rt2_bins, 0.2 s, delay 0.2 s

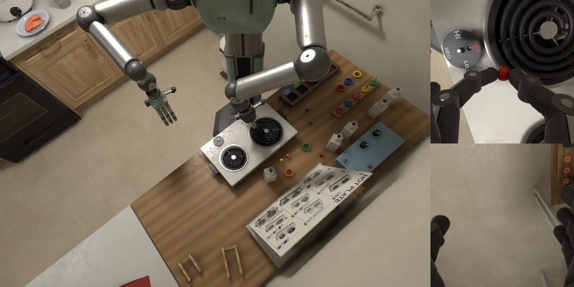R 389 -344 183, 0 0 -100, 78 62 0, 115, tips 0 -67 145, 23 66 147, 0 66 147, -23 66 147. L 390 81 129, -14 19 -97, 87 48 -3, 10, tips 0 16 145, 23 -78 145, 0 -12 147, -23 -77 145. Base. Camera 963 122 1204, -38 -17 -91, -13 98 -13

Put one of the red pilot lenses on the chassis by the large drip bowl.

0 128 128 128 128 128 128 23 128 128 128 128 128 128 128 128 128 128 128 128 124 120 118 127 128 129 255 128 128 128 128 125 126 128 128 128 128 125 126 128 128 128
